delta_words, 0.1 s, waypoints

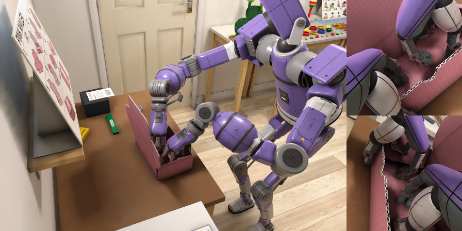R -31 720 788, 0 100 0, -5 0 -100, 26, tips 15 26 125, 24 67 126, 7 67 126, -10 40 65. L 32 718 718, 4 100 2, 95 -5 32, 59, tips 15 -10 124, 24 -83 126, 6 -85 125, -10 -40 66. Base. Camera 1538, 1 59 81, 100 -2 0

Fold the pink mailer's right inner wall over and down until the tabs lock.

R left 1 down 13 away 1 tipaway 0 close 1t500501500i500501500m500500500r500500500 L right 2 down 5 away 1 tipaway 1 tipright 2 open 7t500502500i499495500m502493502r500500500 B500499500
